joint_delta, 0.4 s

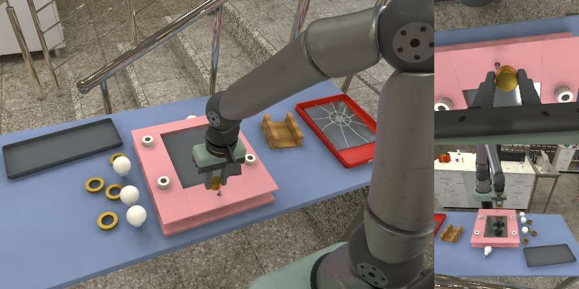R joints -25 12 2 130 0 37 29, 368 163 988, 0 1 -100, 5 100 1, 30. Torso joints 559. Base. Camera -72 414 1626, 62 -34 -71, -41 -91 8

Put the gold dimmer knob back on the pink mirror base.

R518492493511497499467490 B500500500
